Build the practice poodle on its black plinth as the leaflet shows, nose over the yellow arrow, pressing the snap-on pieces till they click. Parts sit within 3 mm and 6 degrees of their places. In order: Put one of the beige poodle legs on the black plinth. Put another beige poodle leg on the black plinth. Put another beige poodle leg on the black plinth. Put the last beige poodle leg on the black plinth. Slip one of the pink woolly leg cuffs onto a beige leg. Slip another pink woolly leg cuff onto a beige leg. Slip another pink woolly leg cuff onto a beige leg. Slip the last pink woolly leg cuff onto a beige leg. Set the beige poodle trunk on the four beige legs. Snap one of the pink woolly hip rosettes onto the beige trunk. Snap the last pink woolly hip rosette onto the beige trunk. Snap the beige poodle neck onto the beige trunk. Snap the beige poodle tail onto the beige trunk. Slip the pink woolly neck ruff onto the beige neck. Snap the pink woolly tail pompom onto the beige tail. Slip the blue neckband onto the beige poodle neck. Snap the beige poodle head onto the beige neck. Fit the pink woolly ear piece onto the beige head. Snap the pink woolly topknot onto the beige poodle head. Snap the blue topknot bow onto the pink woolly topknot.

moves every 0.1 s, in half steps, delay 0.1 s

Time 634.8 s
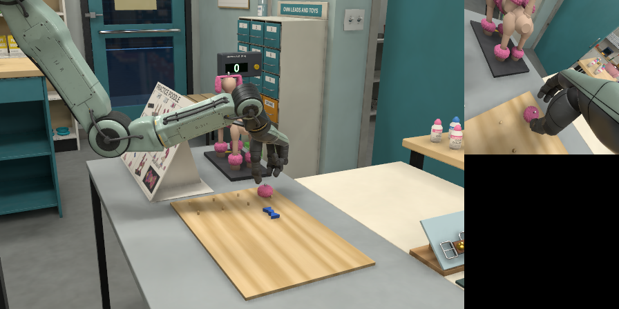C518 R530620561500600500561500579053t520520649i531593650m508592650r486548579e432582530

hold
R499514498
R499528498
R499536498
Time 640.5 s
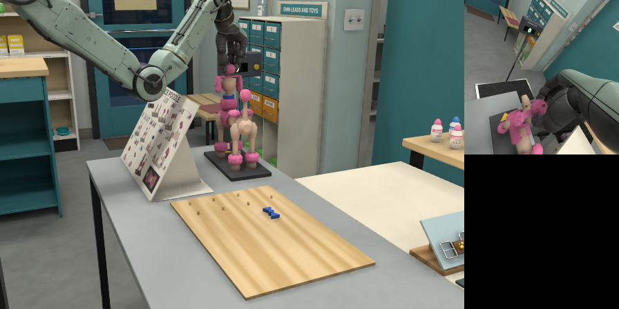C518 R503558646499600500547500588034t520529649i530583650m508582650r486552568e445558577

hold
hold
R499506498t501518496i499490498m500492497
R500510500t501526493i499486497m500488496
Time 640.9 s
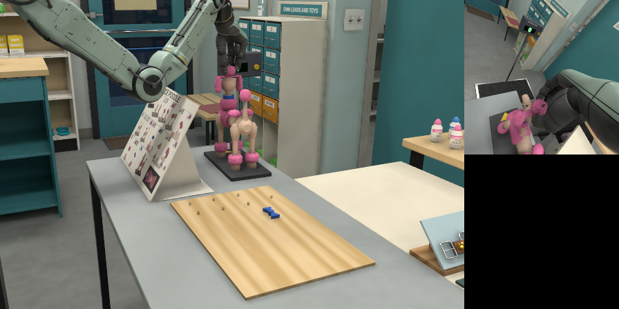C518 R503559646500600500547500588034t520529649i530583650m508582650r486552568e444559577

R500514500t502527492m500488495
R499518498t502528491i498485496m500487495
R500522500t502528492
R500526500
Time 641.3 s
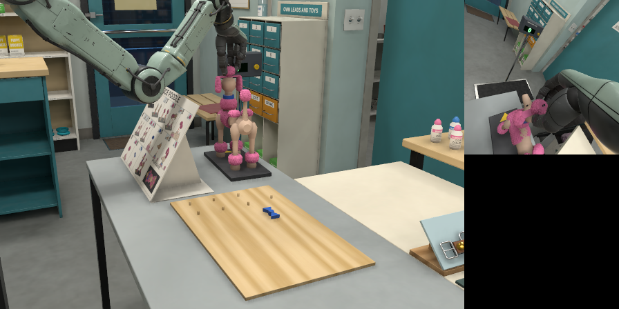C518 R503559646500600501547499588033t520530648i531582650m508581649r486552568e444559576

R500526500
R500522500
R500512500
R500502500
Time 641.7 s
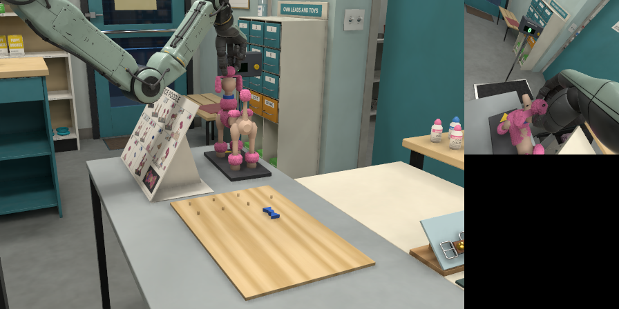C518 R503559646500600501547499588033t519530648i531582650m508581649r486552568e444560576

R500500500
hold
hold
R499500498t501515497i499493498m500494498
